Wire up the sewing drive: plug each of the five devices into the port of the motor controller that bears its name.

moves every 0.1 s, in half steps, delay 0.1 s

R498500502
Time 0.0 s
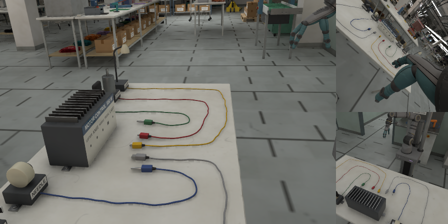C524 R608551482500600500402500520081t513490603i518589604m503590605e676515414

B504501500
B513502502
B526504504
B539505505
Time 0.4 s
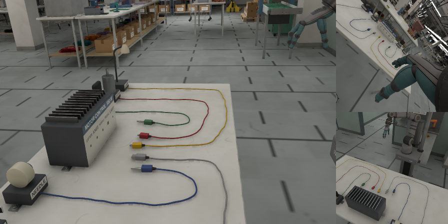C524 R603551482500600500402500519081t513490603i518589604m503590605e670514415

B549507506
R496500500 B556508507
B561509508
B563509508
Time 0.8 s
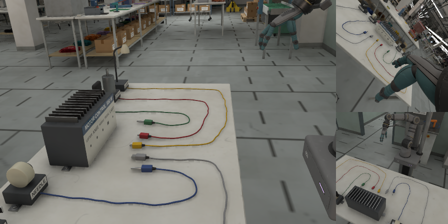C524 R581551482500600500402500518081t513490603i518589604m503590605e654514416

B561509508
B556508507
B548507506
B539505505
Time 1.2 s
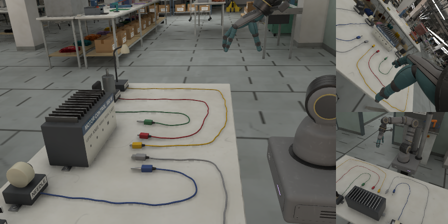C524 R551551481500600500401500515081t513490603i518589604m503590605e622515417

B527504504
B514502502
hold
hold
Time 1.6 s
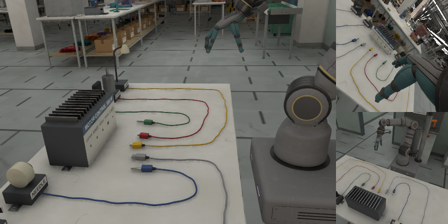C524 R543551481500600500401500514081t513490603i518589604m503590605e615515417

hold
hold
R494502500
R483514493498508500500t500506501i500494501m500494500
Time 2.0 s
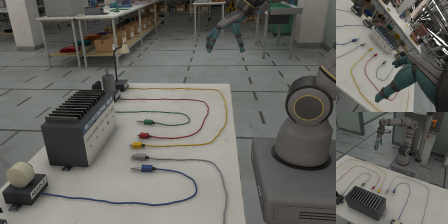C524 R543551481500600500401500514081t513490603i518589604m503590605e615515417

R467528486496516502500t500511501i500489501m500488500
R444546476494528504500t500511501i500488501m500488500
R428562469492536507500t500512500i500489500m500488500
R417570464490540507500t500511500i500489500m500488500
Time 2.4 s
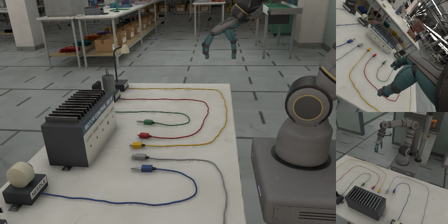C524 R537556478498600498403499525064t513501605i518577606m503578605e614514416

R415574462490542507500t500512500i500490500m500488500
R415574462490542507500t500512500i500489500m500488500
R415574462490542507500t500505500i500497500m500498500
R415574462491542509500t502522495i500485497m500493498
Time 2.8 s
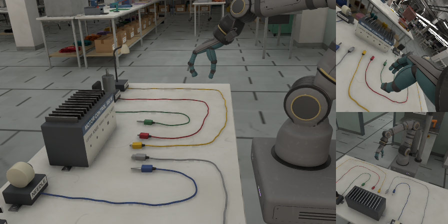C524 R523569471494600493412498548037t513514605i518564606m503563605e609513414

R415576462491542509500t500502500i500496500m500497500
R415576462491542509500t500507499i500493499m500496500
R415576464490542507500t499494502i500504501m500500501
R415574464490542507500
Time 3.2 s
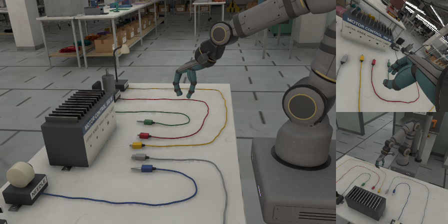C524 R507583464487599490429498571023t513523604i518556605m503560605e595509414

R419572464491540509500
R427562465491534509500t500498500
R440550468491528509500e436500525
R460530479492518507500
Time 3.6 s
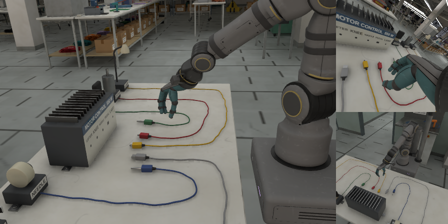C524 R495593459482598489445499583028t512519605i518560605m503560605e583508415

R479514489
R492504497
hold
hold
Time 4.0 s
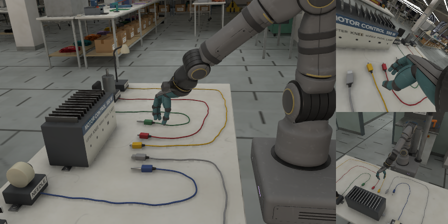C524 R491596456479597488449500586029t512519605i518560605m503560605e578508418

hold
R494506500500510500500
R488512501500520502500
R480518499500532504500
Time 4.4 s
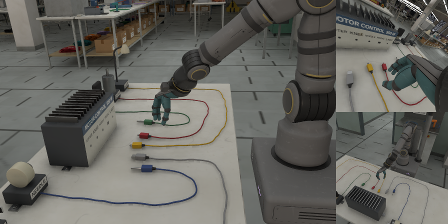C524 R491597456479597488452500588029t512519605i518560605m503560605e577508418

R474522498500538504500
R472530498498544504500
R470532496498546504500
R472532498498546506500
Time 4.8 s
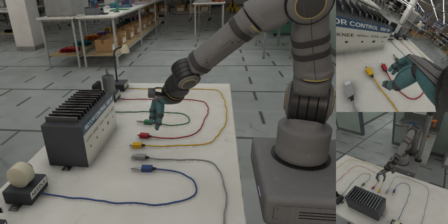C524 R486601456473596494477499597029t512519605i518560605m503560605e566513408

R472530496498546506500
R472530498498546506500
R472530498498544504500
R476526498500538504500
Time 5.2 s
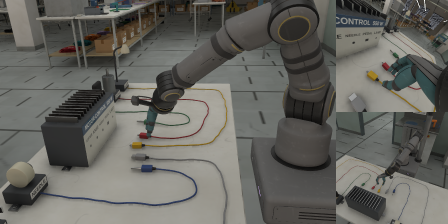C524 R482606456470595501501499600029t512519605i518560605m503560605e558518401

R480518497500530502500
R488510499500518502500
hold
hold
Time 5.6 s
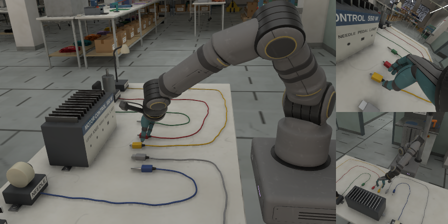C524 R478609455469595506517500598029t512519605i518560605m503560605e551525396

hold
R500500502
hold
hold
R500500504
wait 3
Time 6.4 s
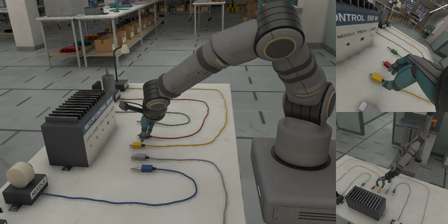C524 R478609456469595506518500598029t512519605i518560605m503560605e551525396

R492510501
R486522501e480512505
R482532501
R484534501
R490528501
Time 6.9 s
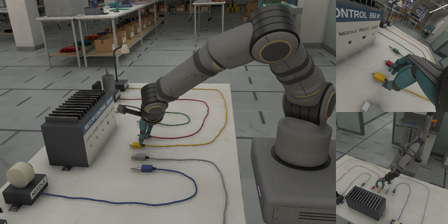C524 R477612456469595506518500598029t512519605i518560605m503560605e549527397

R494520502
hold
R498504502
hold
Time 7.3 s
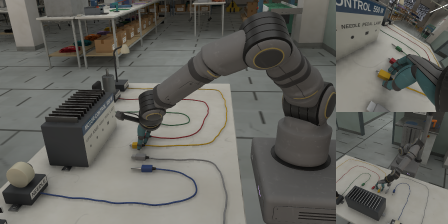C524 R475616456469595506518500598029t512519605i518560605m503560605e546530396

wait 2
Rt500506500i500494500m500495500
hold
Rt500506500i500494500m500495500
Rt500505500i500494500m500495500
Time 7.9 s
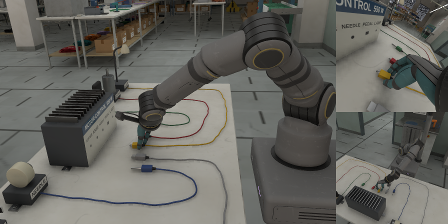C524 R475616456469595506517500598018t513524605i518554606m504556605e546530396

Rt500505500i500494500m500495500
Rt500503500m500495500
Rt500500499i500499500m500495500
Ri500499499m500495500
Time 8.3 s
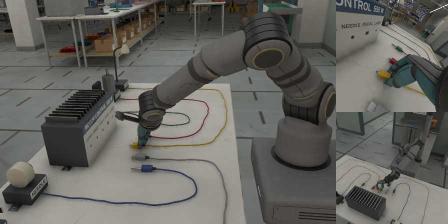C524 R475616456469595506518500598013t513526605i518552606m504550606e546530396

hold
Rt501509498i500493498m500499499
Rt501515496i499490497m500499498
Rt502519495i499488497m500497498
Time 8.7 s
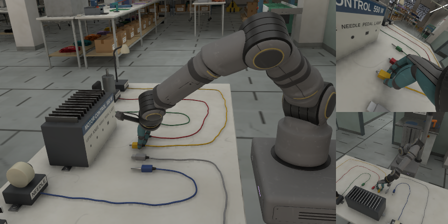C524 R475616456469595506517500598011t513526604i518551606m504549605e546530396

R500494504t502517495i499488496m500496498
R500482506
R497462514
R496444526498502500500
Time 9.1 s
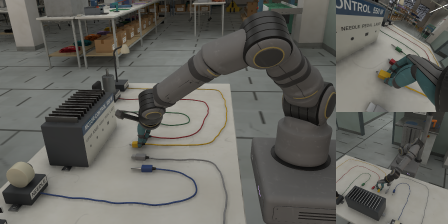C524 R475614456469595506518500598010t512527604i518551606m503549605e546529397

R494438551498506500500
R492448581500510500500
R485464603500514500500
R478484618500514500500
